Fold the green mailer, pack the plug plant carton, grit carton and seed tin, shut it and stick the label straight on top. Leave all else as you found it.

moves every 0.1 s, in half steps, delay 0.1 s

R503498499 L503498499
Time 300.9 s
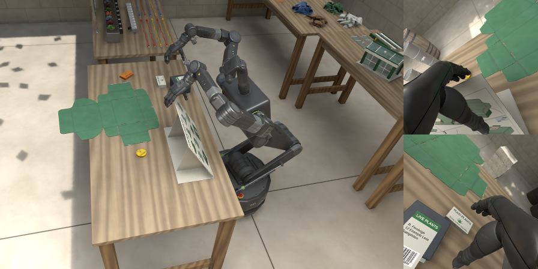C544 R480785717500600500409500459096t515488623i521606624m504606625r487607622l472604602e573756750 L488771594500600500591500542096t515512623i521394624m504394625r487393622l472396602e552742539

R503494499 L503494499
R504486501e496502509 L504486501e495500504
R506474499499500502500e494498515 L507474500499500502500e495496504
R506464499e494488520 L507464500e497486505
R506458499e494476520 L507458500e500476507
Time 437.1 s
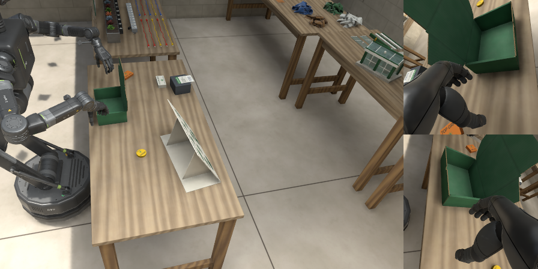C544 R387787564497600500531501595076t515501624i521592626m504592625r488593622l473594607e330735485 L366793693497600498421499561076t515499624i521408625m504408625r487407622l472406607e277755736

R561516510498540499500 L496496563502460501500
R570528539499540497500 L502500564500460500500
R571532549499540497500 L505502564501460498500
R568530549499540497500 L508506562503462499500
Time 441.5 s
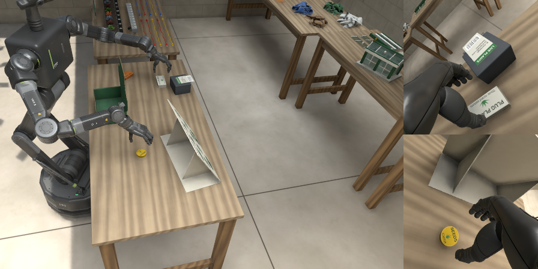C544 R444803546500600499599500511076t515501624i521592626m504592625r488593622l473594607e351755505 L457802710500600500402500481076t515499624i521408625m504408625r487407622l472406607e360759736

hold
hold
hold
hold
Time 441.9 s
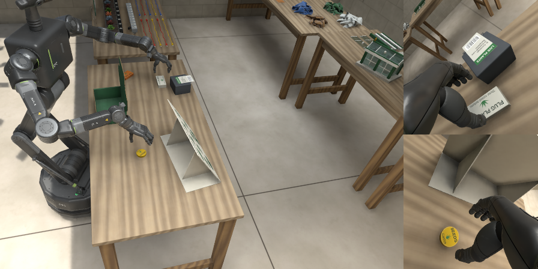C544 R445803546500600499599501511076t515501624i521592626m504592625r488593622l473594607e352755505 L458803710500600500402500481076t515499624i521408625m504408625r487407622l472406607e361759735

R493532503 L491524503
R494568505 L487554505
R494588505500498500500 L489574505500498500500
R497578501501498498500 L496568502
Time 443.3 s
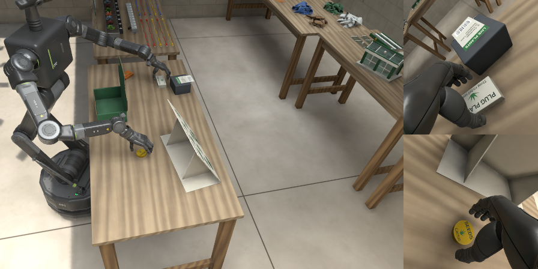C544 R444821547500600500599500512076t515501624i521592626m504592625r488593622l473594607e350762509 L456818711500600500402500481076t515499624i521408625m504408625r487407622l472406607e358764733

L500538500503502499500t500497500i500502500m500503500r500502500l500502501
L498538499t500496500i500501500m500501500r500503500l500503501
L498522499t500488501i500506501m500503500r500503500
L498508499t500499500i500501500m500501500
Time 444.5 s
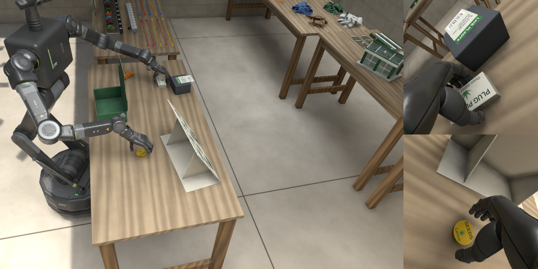C544 R444821547500600500599500512076t515501624i521592626m504592625r488593622l473594607e350762509 L457825711500600501402500481059t515490624i521417625m504415625r487413622l472416609e358767730

Lt500496500i500505500m500505500r500505500l500504500
Li500505500m500505500r500505500l500504500
Lt500501500i500500501m500505500r500505500l500504500
Li500499500m500505500r500505500l500504500
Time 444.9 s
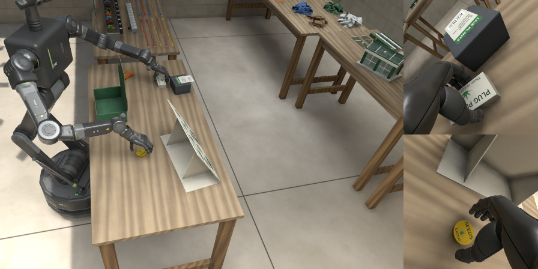C544 R444821547500600500599500512076t515501624i521592626m504592625r488593622l473594607e350762509 L457825711500600501402500481053t515488625i521420625m504421625r487419622l472421609e358767730

Lt500499500i500501500m500500499r500507500
Lt500493499i500504499m500500499
Lt501488499i500505499
Lt500490499m500502500
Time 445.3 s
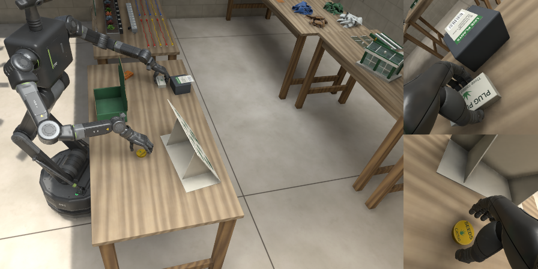C544 R444821547500600500599500512076t515501624i521592626m504592625r488593622l473594607e350762509 L457825711500600501402500481052t515489624i521421625m504422625r487425622l472424609e358767730

Li500505500m500503500l500501500
Li500506500r500503499
hold
Ll500501500
hold
L498494499
L498480499
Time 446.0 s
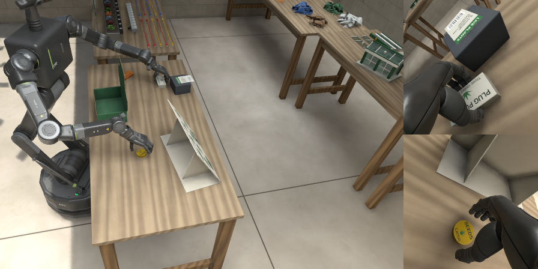C544 R444821547500600500599500512076t515501624i521592626m504592625r488593622l473594607e350762509 L457825711500600501402500481051t515488624i521422625m504423625r487425622l472425609e358767730

L497458501
L497426501
R497498501 L498408499
L498430499
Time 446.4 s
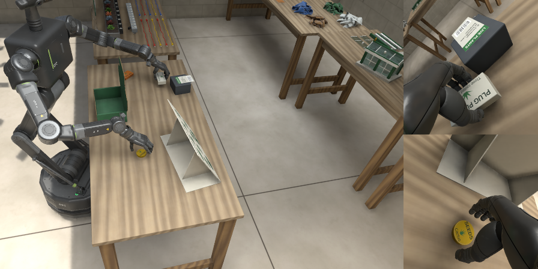C544 R444821547500600500599500512076t515501624i521592626m504592625r488593622l473594607e350762509 L457813712501600501402501481051t515488624i521422625m504423625r487425622l472425609e358763734

hold
hold
hold
R501510498
R502524497t500504500i500498500m500497500r500498500l500498501 Lt499490500i500504500r501502500
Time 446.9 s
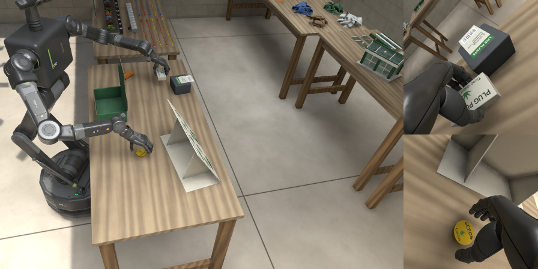C544 R444821547500600500599500512076t515501624i521592626m504592625r488593622l473594607e350762510 L457810712500600501402500481051t515488624i521422625m504423625r487425622l472425609e359762735

R501526496i500499500m500499500r500496500l500497501
R499518497t500513501i500494501m500497500l500497501
R498508499t500501500i499500500m499500500
Rt500509500i500496500m500497500
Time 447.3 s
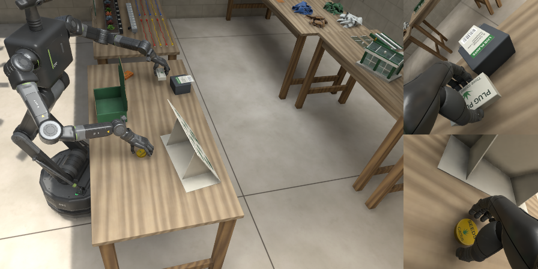C544 R445826547500600500599500512066t515508625i521589626m504590625r488589622l473591608e350763511 L457810711500600501402500481051t515488625i521422626m504423625r488425622l472425609e359762735

Rt500496499i500500499m500498500
Rt500497500
hold
Rt500505500i500495500m500495500r500496500l500493501
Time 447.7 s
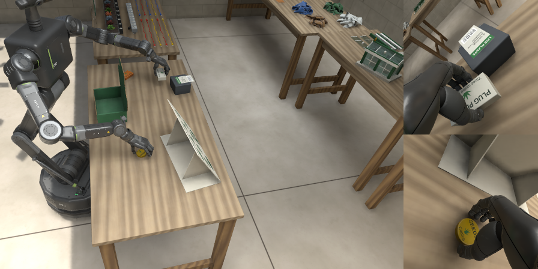C544 R445826547500600500599500512066t515507624i521588625m504588625r488589622l473591608e350763511 L457810711500600501402500481051t515488625i521422626m504423625r488425622l472425609e359762735

Rt500504500i500494500
Rt500504500i500494500m500495500r500495500l500494500
Rt500504500i500495500m500495500r500495500l500496500
Ri500495500m500495500r500495500l500496500
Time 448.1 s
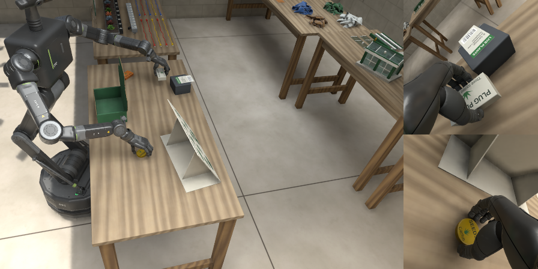C544 R445826547500600500599500512057t515510624i521582625m504583625r488584622l473583609e350763511 L457810711500600501402500481051t515488625i521422626m504423625r488425622l472425609e359762735

Rt500504500i500495500m500495500r499495500l500495500
Rt500504500i500495500m500495500r499495500
Rt500499500i500495500m500495500r500495500l499496500
Ri501500500m500499500r500494500l499496500
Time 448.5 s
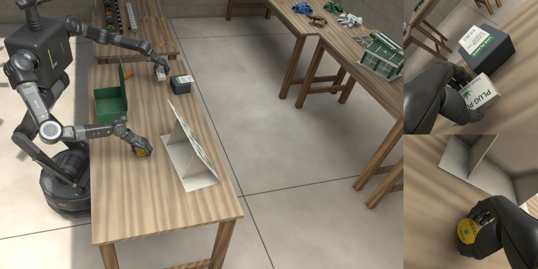C544 R445826547500600500599500512049t515513625i521577625m504578626r487578622l473578609e350763511 L457810711500600501402500481051t515488625i521422626m504423625r488425622l472425609e359762735

Rt500505500i500499500r500495500
Rt501512499i500498500l500498500
Rt501511499i499496499m500499499
Ri500494499m500496499r500498500l500498500
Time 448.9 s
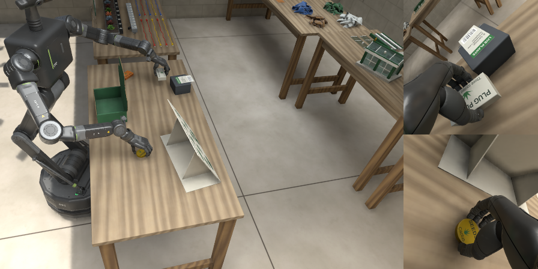C544 R445826547500600500599500512048t515515625i521577626m504578626r487573622l472575609e350763511 L457810711500600501402500481051t515488625i521422626m504423625r488425622l472425609e359762735

Rt500508499i500493499m500494499
Rm500495499
hold
hold
R498480499
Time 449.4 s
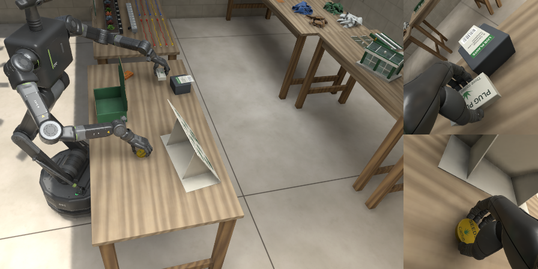C544 R445826547500600500599500512048t515514624i521576625m504577625r487571622l472573609e350763511 L457810711500600501402500481051t515488625i521422626m504423625r488425622l472425609e359762735

R498458499
R498426499
R493406495e500462471
R478394492500496500500e491454460
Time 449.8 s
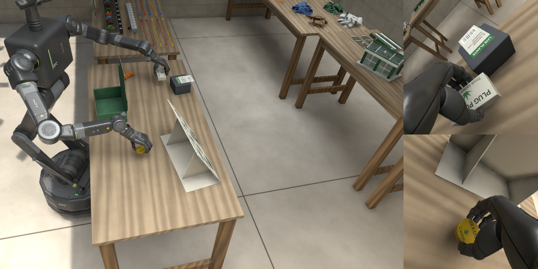C544 R445813547500600500599500512048t515514624i521576625m504577625r487571622l472573609e351759507 L457810711500600501402500481051t515488625i521422626m504423625r488425622l472425609e358762735

R459400486502494501500
R437412478502492501500
R420424472500492500500
R407440470500492500500
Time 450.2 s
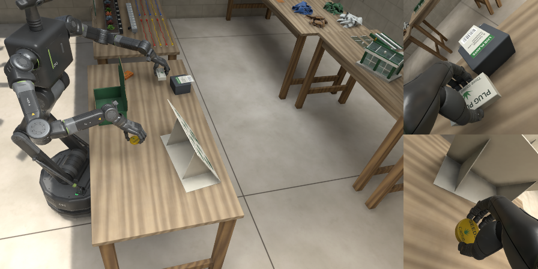C544 R434795543501600500599499517048t515514624i521576625m504577625r487571622l472573609e342750497 L457810711500600501402500481051t515488625i521422626m504423625r488425622l472425609e358762735

R401452468502492501500
R396468465502490501500 L498496499
R391482464502490501500
R389494464501492503500
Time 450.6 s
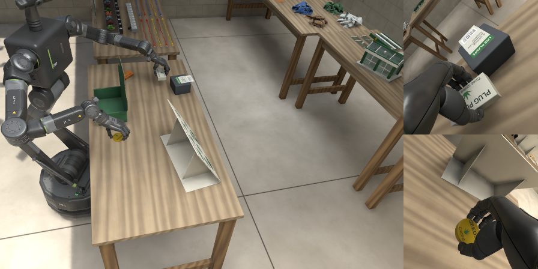C544 R413788536501600500597499523048t515514624i521576625m504577625r487571622l472573609e323740487 L457809711500600501402500481051t515488625i521422626m504423625r488425622l472425609e359762735

R399500467501494503500
R434502479
R474502492500498500500
hold
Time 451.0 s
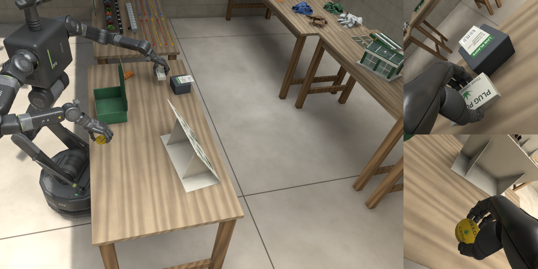C544 R399788531501600500597499526048t515514624i521576625m504577625r487571622l472573609e310730483 L456809711500600501402500481051t515488625i521422626m504423625r488425622l472425609e359762735

hold
hold
R500498500
B500500501
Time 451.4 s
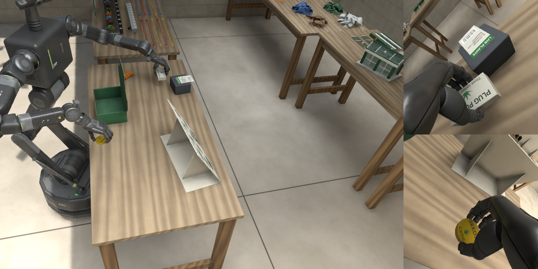C544 R399788531500600500597500526048t515514624i521576625m504577625r487571622l472573609e310730483 L457809711500600501402500481051t515488625i521422626m504423625r488425622l472425609e359762735

B496501508
B488503522
B478506539
Rt499510499 B470508554
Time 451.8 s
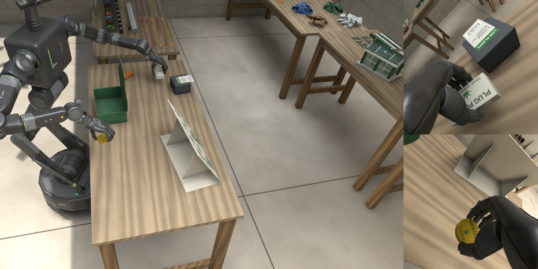C544 R401789538500600500595500532048t515514624i521576625m504577625r487571622l472573609e314730485 L448810721500600501403500476051t515488625i521422626m504423625r488425622l472425609e348762739

B465508564
B462509570
B461509571
B461509571
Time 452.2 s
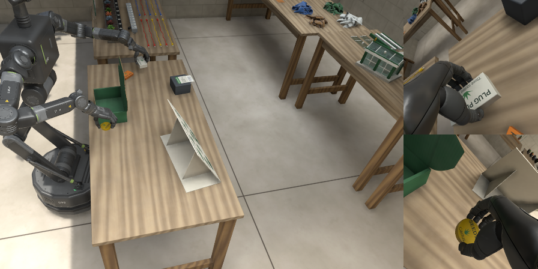C544 R399788562500600500587500550048t514514624i521576625m504577625r487571622l472573609e325730493 L409809751500600501410500457051t515488625i521422626m504423625r488425622l472425609e308762749

B466507564
B471506553
B478505540
B487504525
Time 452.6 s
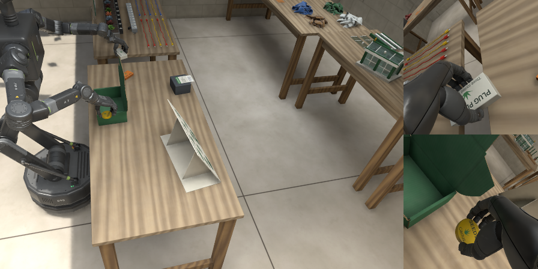C544 R395788581501600500578500563048t514514624i521576625m504577625r487571622l472573609e333730500 L374809769500600501418501443051t515488625i521422626m504423625r488425622l472425609e276762750

hold
hold
Rt502510499
hold
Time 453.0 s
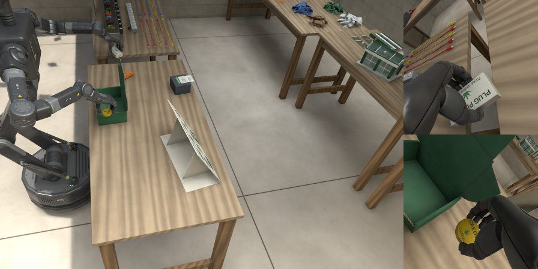C544 R396788583500600500577500564048t514514624i521576625m504577625r487571622l472573609e335730502 L372810770500600501419500442051t515488625i521422626m504423625r488425622l472425609e273762750

hold
hold
hold
hold
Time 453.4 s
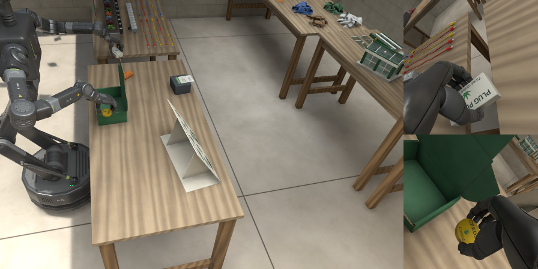C544 R395788583500600500577500564047t515514624i521576625m504577625r487571622l472573609e334730501 L371809770500600501419500442051t515488625i521422626m504423625r488425622l472425609e272762750

hold
L498468472500504500500
L495440441500508500500
L491438414500508500500
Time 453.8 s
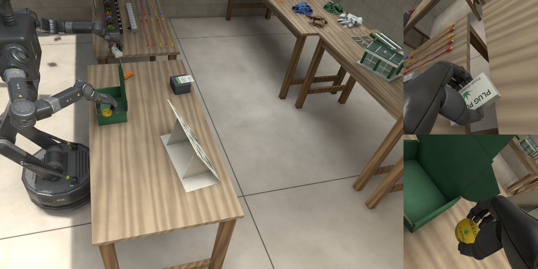C544 R395788583500600500577500564047t515514624i521576625m504577625r487571622l472573609e334730501 L371804765500600501417501444051t515488625i521422626m504423625r488425622l472425609e271760751

L489458400500508500500t499491499i500505499m501503499r499502500
L489472393500510500500
L490476391499510502500
L492480392499508502500
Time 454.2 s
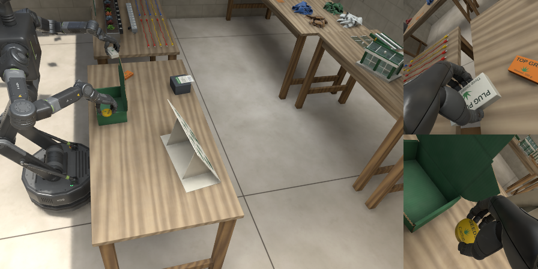C544 R395788583500600500577500564047t515514624i521576625m504577625r487571622l472573609e334730501 L369797744500600501414501449051t515488625i521422625m505423625r487425622l472425609e272763750

L492480392497508501500
Rt499510499m500497500 L490478391498510499500
L490480391500510500500
L495484392499510502500
